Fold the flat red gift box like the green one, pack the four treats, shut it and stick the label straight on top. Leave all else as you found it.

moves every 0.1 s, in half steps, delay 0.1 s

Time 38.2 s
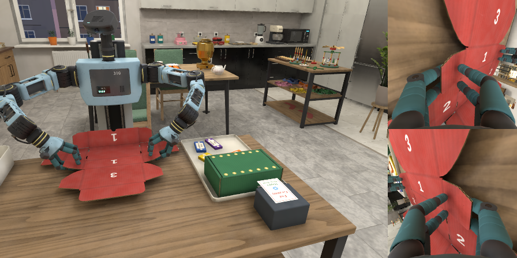C523 R387639473565574517428567481014t518485631i519515632m481521631r481485631e305588524 L463638492434574483429432481015t519516631i519485631m481480631r481516631e507580576

R496504501505500480500t500505500i500500499r500505500 L504500503493498519500t500494500i500506500r500494500
R496504501505500480500t500505500r500505500 L502498502493498519500t500494500i500501500r500494500
R496504501505500480500t500501500r500505500 L502500502493500519500t500494500r500494500
R496504501503498480500r500505500 L501498504491502519500t500499499i500503499m500502499r500498499e499534504
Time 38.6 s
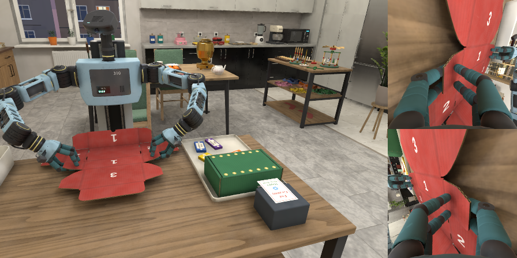C523 R387640473574564520438577484005t518491631i519513631m481521631r481491631e304593525 L463638492425563480439423484004t519508632i519488632m481481631r481509631e508585578

R495500505489488478500t500504499i500495499m500495499r500504499e500512502 L503496510480514513500t500495497i500514495m500511497r500491496e501540510
R495494509473474478500t500510495i500485494m500486495r500512493 L504494517465526505500t500490494i500521490m500519493r500485491e502538512
R494490513459466478500t500516492i500477489m500477491r500519488 L503492521454534498500t500486493i500523488m500521491r500481489
R494488515454462481500t500515492i500476487m500478490r500521487 L503494521450538493500
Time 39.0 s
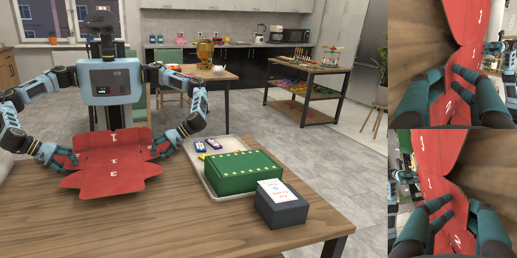C523 R386639473580556522451582471000t518494630i519511630m481514629r481496630e303594526 L463637494419555480443418501000t519506630i519491631m481489629r481505630e509591581

R494490515452462483500m500483492 L503494521451538491500t499487493i500524486m500516492r500479487
R494492515451460487500t500512494i500476487m500485493r500521487 L503494521451538487500i500525485r500477485
R492494515449460489500t500510495i500475486m500486493r500522486 L503496521450538485500i500526485
R492494513449460489500i500476487r500523485 L503496519450538485500r500476484
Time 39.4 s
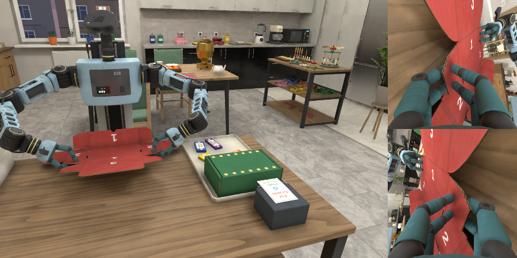C523 R386638475581554524467575443000t519497628i519511630m481511629r481495630e302595527 L463637497418554481443425533000t519503629i519490631m481491629r481506631e510592583

R492498513447462489500 L506500517450538483500t500491496r500475484
R494498511447462489500 L506500515448538483500
R494500511447462489500 L504500513448538483500e503498505
R494500511447462489500 L505500511448538483500e503496506
